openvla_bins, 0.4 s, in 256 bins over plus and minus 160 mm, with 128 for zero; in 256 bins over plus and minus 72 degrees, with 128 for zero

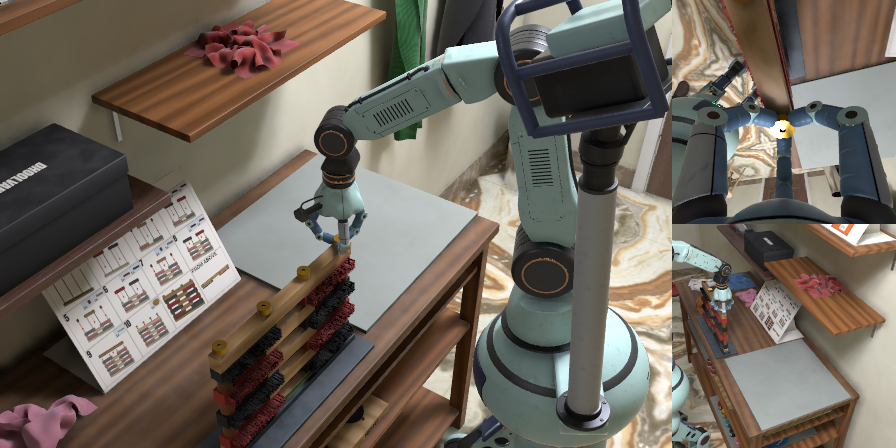R 5 39 1593, 0 79 61, -19 -60 78, 18, tips 0 -17 131, 14 6 130, -16 9 132. Base. Camera 1289, -1 -79 -61

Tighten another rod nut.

128 128 128 128 128 128 5 128 123 131 136 125 134 124 134 134 128 128 128
